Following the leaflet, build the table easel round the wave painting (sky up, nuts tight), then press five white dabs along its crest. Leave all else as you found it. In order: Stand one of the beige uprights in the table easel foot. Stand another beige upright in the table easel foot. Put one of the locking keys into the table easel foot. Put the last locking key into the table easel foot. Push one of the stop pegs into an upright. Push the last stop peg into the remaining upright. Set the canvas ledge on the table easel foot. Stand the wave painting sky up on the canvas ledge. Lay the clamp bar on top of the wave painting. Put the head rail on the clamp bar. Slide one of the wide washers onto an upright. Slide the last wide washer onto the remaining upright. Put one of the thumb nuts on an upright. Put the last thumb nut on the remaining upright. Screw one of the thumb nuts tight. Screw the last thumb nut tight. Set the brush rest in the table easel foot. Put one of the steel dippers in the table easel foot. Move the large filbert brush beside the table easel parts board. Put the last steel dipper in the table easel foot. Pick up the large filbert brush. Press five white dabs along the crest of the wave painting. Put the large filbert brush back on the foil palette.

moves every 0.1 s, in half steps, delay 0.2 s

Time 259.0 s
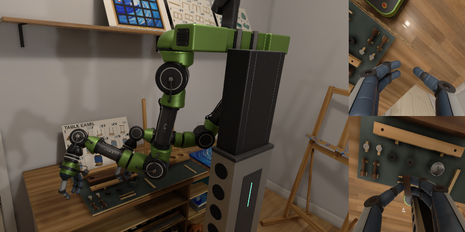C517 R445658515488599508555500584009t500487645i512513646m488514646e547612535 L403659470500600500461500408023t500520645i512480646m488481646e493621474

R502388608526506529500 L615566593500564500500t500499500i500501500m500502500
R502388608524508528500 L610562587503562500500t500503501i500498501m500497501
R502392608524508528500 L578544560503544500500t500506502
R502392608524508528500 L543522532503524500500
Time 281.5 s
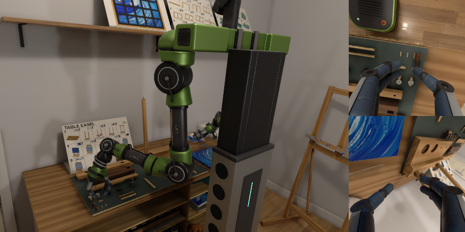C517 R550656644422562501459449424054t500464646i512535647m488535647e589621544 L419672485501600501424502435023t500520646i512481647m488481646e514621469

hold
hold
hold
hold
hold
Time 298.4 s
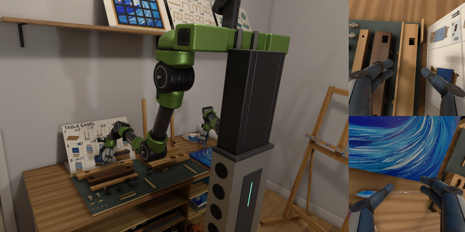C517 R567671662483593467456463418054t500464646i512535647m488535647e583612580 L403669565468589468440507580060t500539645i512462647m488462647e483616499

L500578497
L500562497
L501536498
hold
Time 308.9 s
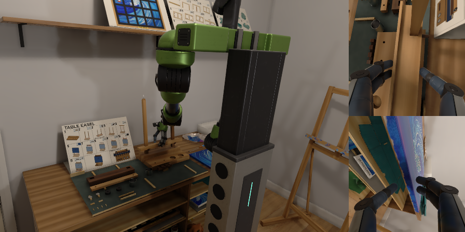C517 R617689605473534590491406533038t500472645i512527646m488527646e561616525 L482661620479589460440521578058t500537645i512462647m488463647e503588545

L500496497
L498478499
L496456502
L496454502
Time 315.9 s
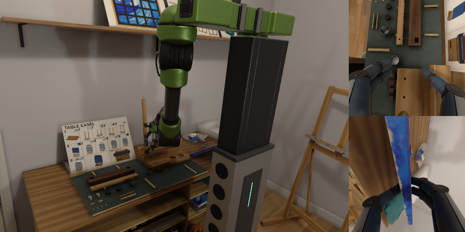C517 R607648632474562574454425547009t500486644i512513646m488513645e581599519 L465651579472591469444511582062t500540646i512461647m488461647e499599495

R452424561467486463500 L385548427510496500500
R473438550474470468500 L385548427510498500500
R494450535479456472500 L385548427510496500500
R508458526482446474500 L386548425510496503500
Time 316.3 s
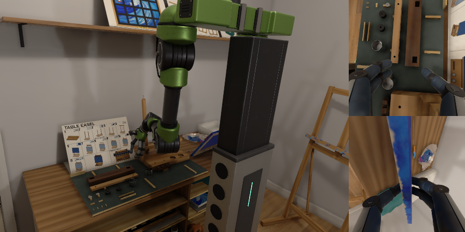C517 R599635642486580559436447556009t500486644i512513646m488513645e589601535 L446659567474593473442507581062t500540646i512461647m488461647e497600485

R510460520486440475500t500524487i500479490 L386548425510496503500
R511458516488438476500 L390548426510496503500
R504454511492436477500 L419534445508498503500
R498448506497436478500
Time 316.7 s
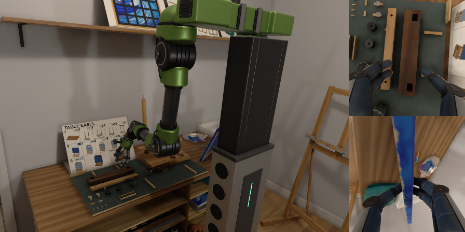C517 R600628646481588544412465532009t500487644i512513646m488514646e590601545 L424668553474594478440502580062t500540646i512461647m488461647e496601481

R490446503500436480500t500523489m500478490
R487442498500438480500 L498500496
R484444495500438480500
R480446493503438480500
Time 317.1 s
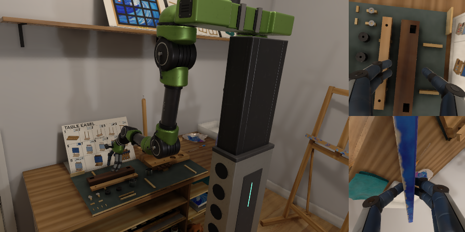C517 R599620647477590536403475503009t500487643i512514646m488514646e590601548 L421670551473594479440500580062t500540646i512461647m488461647e496601480

R474452491503436482500
R473456490505436484500
R470460487505434486500
R468464486508434489500
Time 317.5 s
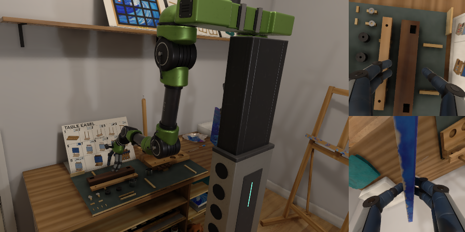C517 R595612646476593528407486467009t500487644i512514646m488514646e590601549 L421670551473594479440500580062t500540646i512461647m488461647e496601480

R465468484509434492500
R464470481509436492500
R463472480509436492500
R459474477509434492500
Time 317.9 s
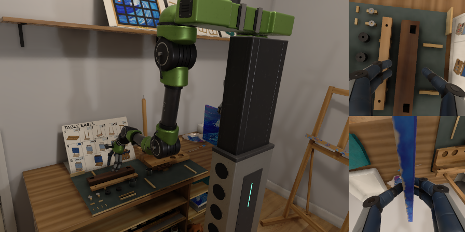C517 R589607644472593522425493434009t500487644i512514646m488514646e590601547 L421670551473594479440500580062t500540646i512461647m488461647e496601480

R450472470508434493500
R438470459506434495500
R426466448504434498500t500522489i500478489m500478489
R416466438502434501500
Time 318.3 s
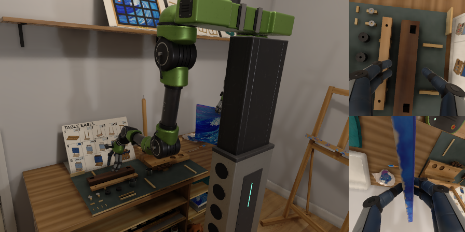C517 R581603639470594515455500411009t500487644i512514646m488514646e589601545 L421670551473594479440500580062t500540646i512461647m488461647e496601480

R412466430500434500500
R408466429499432502500
R406468433499432502500
R404470439499434502500
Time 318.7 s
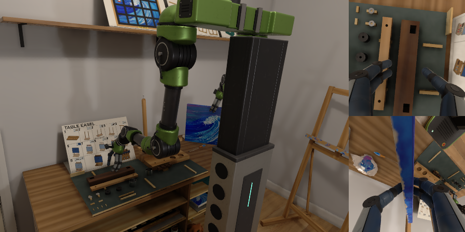C517 R565597627467594502497501400009t500487644i512513646m488513646e589601543 L421670551473594479440500580062t500540646i512461647m488461647e496601480

R395472447499442502500
R386472455497452500500
R377476468497464500500
R369478478496470499500
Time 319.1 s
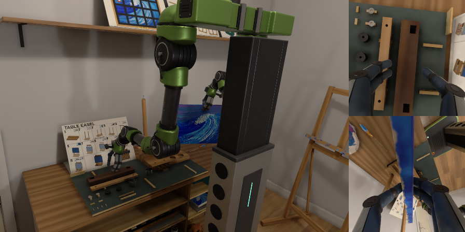C517 R550594619468594492526500403009t500487644i512513646m488513646e587601547 L421670551473594479440500580062t500540646i512461647m488461647e496601480

R364480486496474499500
R361480489496476499500
R360482491497476500500
R360482491497476500500
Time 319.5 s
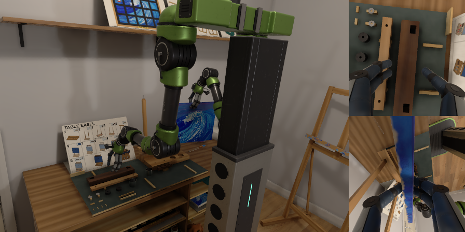C517 R527591616471594484542498409009t500487644i512513646m488513646e580599556 L421670551473594479440500580062t500540646i512461647m488461647e496601480

R362482492497476500500
R363482493496476499500
R378488504496480499500
R396496515496486499500
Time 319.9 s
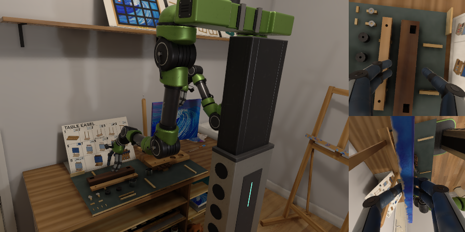C517 R504588615475594479555496417009t500487644i512513646m488513646e568595565 L421670551473594479440500580062t500540646i512461647m488461647e496601480

R421506529497492500500t500521490m500478489
R440512538497496500500
R454516545496500499500
R463518547
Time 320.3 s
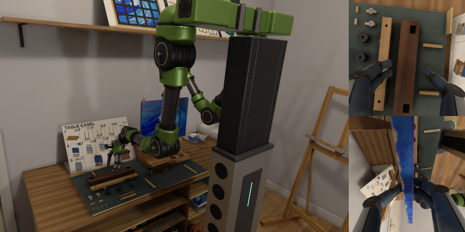C517 R488589620477594474561493421009t500487644i512513646m488513646e559590571 L421670551473594479440500580062t500540646i512461647m488461647e496601480

R474512535
hold
hold
hold
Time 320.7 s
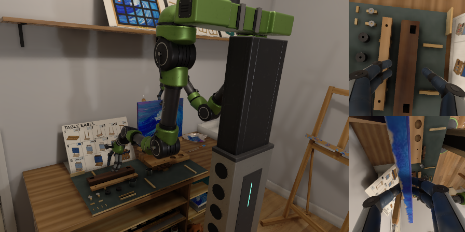C517 R484592625478594473561491421009t500486644i512513646m488513646e556588575 L421670551473594479440500580062t500540646i512461647m488461647e496601480

R503496500
hold
hold
hold
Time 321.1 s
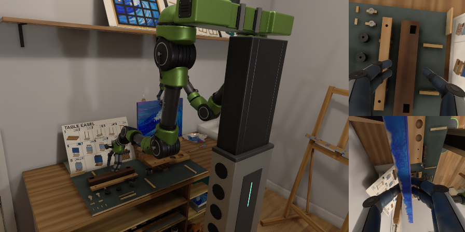C517 R484592626477594473560492421009t500486644i512513646m488513646e556588575 L421670551473594479440500580062t500540646i512461647m488461647e496601480

R503498500 L502500501
hold
hold
R504496498
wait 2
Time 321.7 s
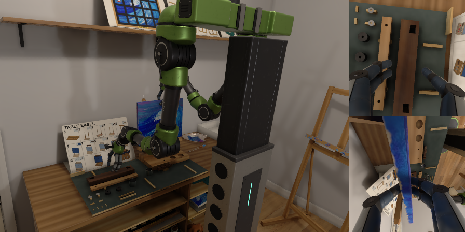C517 R484592626477594473560492421009t500486644i512513646m488513646e556588575 L421670551473594479440500580062t500540646i512461647m488461647e496601480

hold
R499506502497500498500
R495514506495498496500
R493520510494498495500
R494518511495500496500
R494514511496500495500
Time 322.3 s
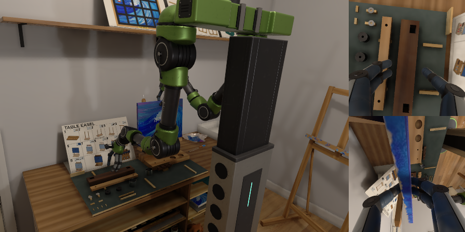C517 R483594627479593471561489421009t500486644i512513646m488513646e555587576 L421670551473594479440500580062t500540646i512461647m488461647e496601480

R496512509495500496500
R496506505
R499502502498500499500
hold
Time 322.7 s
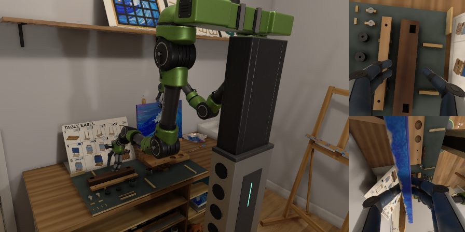C517 R482597628482593468561485422009t500486644i512513646m488513646e554586578 L421670551473594479440500580062t500540646i512461647m488461647e496601480

hold
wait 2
L503532500
L503564500
L503576500
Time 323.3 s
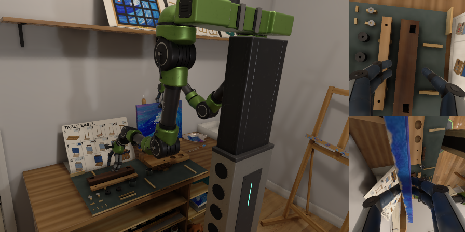C517 R482597629482593468560485422009t500486644i512513646m488513646e554586578 L421671551473594479440500580062t500540646i512461647m488461647e496601480

L501560498
L501534498
hold
hold
